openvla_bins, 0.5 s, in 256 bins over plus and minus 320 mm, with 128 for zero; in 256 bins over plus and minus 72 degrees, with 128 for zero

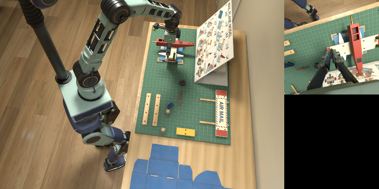R 150 -247 1497, 1 50 87, 14 -86 49, 11. Base. Camera 2176, -1 -50 -87

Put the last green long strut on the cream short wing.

128 130 132 128 128 129 13 128 128 128
